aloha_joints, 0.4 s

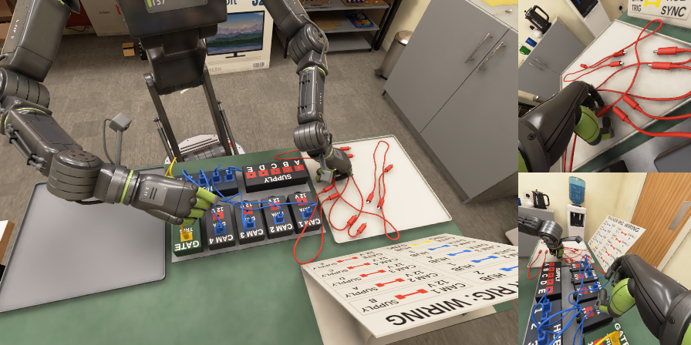R joints 51 37 -47 74 103 -51 -23, 586 -122 174, -6 56 -83, 76 57 32, 11, tips 17 29 106, 17 66 108, 6 44 74, -10 40 66, -21 39 60. L joints 56 18 -68 54 22 -90 108, 598 252 3, 0 1 -100, -33 -94 -1, 13, tips 17 -27 106, 17 -67 108, 6 -44 74, -10 -40 66, -22 -39 59. Torso joints 433. Base. Camera 842 -155 625, -48 29 -82, 45 89 5
[0.976, 0.314, -1.188, 0.950, 0.382, -1.566, 1.879, 0.14, 0.017, -0.027, 0.106, 0.017, -0.067, 0.108, 0.006, -0.044, 0.074, -0.010, -0.040, 0.066, -0.022, -0.039, 0.059, 0.889, 0.650, -0.820, 1.295, 1.794, -0.886, -0.409, 0.12, 0.017, 0.029, 0.106, 0.017, 0.066, 0.108, 0.006, 0.044, 0.074, -0.010, 0.040, 0.066, -0.021, 0.039, 0.060, 0.433, 0.000, 0.000, 0.000]

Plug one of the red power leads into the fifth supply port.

[0.973, 0.309, -1.189, 0.940, 0.380, -1.558, 1.880, 0.14, 0.017, -0.027, 0.106, 0.017, -0.066, 0.108, 0.006, -0.044, 0.074, -0.010, -0.041, 0.066, -0.021, -0.039, 0.059, 0.890, 0.649, -0.820, 1.294, 1.794, -0.887, -0.409, 0.12, 0.017, 0.029, 0.106, 0.017, 0.066, 0.108, 0.006, 0.044, 0.073, -0.010, 0.040, 0.066, -0.021, 0.039, 0.060, 0.433, 0.000, 0.000, 0.000]
